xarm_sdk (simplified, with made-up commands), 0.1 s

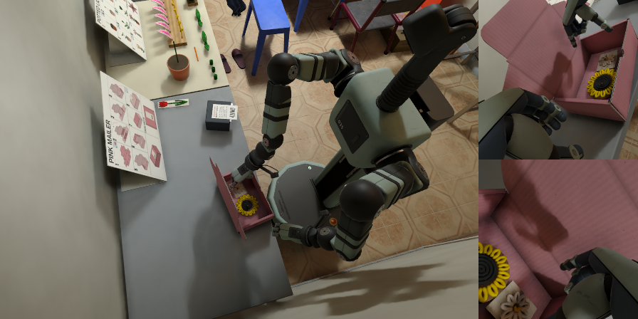R 496 -5 107, 1 0 -100, 98 22 1, 60, tips 12 -10 103, 12 89 104, 5 37 65, -8 34 57. L 405 224 143, 3 -14 -99, -87 48 -9, 32, tips 13 -17 105, 17 -62 105, 3 -61 106, -10 -62 102. Base. Camera 651 337 1161, -16 -38 -91, -96 29 4
right.set_servo_cartesian([496.4, -4.6, 106.7, 179.5, 0.1, 102.4])
right.set_gripper_position(636)
right.move_thumb(12.2, -10.2, 103.3)
right.move_index(12.4, 88.8, 103.8)
right.move_middle(5.1, 36.7, 65.5)
right.move_ring(-8.3, 33.5, 57.3)
left.set_servo_cartesian([405.1, 224.0, 142.8, -174.9, -6.1, -119.4])
left.set_gripper_position(339)
left.move_thumb(12.6, -17.0, 104.7)
left.move_index(17.2, -62.2, 105.2)
left.move_middle(3.3, -61.4, 105.6)
left.move_ring(-10.5, -62.0, 101.7)
base.move(0.0, 0.0, 0.0)

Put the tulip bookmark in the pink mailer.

right.set_servo_cartesian([495.5, -15.0, 107.0, 179.6, 0.2, 103.4])
right.set_gripper_position(587)
right.move_thumb(12.2, -3.2, 104.2)
right.move_index(12.4, 85.8, 104.8)
right.move_middle(4.9, 37.0, 62.5)
right.move_ring(-8.3, 34.0, 55.1)
left.set_servo_cartesian([405.1, 224.1, 142.7, -175.0, -6.1, -119.4])
left.set_gripper_position(337)
left.move_thumb(12.7, -17.0, 104.6)
left.move_index(17.2, -62.0, 105.1)
left.move_middle(3.3, -61.9, 105.2)
left.move_ring(-10.4, -62.1, 101.7)
base.move(0.2, 0.1, 0.0)
